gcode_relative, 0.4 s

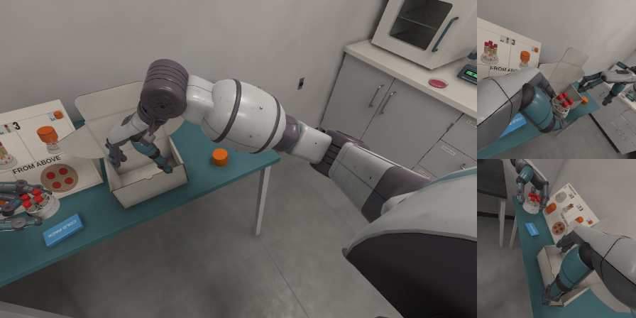R 579 -8 218, 0 0 -100, 67 74 0, 119, tips 22 -12 152, 33 130 154, 9 126 155. L 569 232 220, -22 -84 -50, -97 25 1, 32, tips 22 -22 153, 22 -93 155, 9 -56 78. Base. Head -30 49. Camera 122 -39 675, 57 -33 -75, -50 -87 0

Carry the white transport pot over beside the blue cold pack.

T1 G91 G1 X3.9 Y-11.4 Z-2.0 A0.0 B0.0 C0.0 S118.0
T1 M100 (thumb) 0.0 7.1 2.1
T1 M100 (middle) 0.0 -1.3 0.0
T2 G91 G1 X1.0 Y-1.8 Z-11.1 A0.0 B0.0 C0.0 S16.5
